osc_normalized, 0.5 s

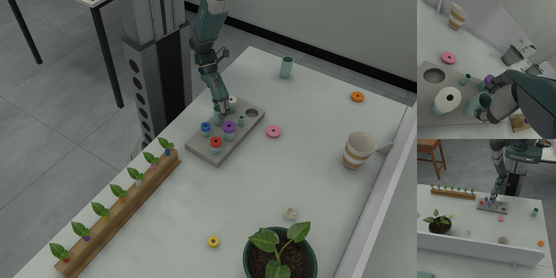R 352 -106 93, 1 0 -100, 92 -39 1, 36, tips 15 21 124, 24 71 125, 7 72 125. Base. Camera 918 -742 938, -45 46 -76, 72 70 0

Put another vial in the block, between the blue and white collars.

[0.002, -0.002, -0.046, 0.000, 0.011, 0.003, 0.57, 0.000, 0.000, 0.000, 0.000, 0.000, 0.000, 0.000, 0.000, 0.000, 0.000, 0.000, 0.000]
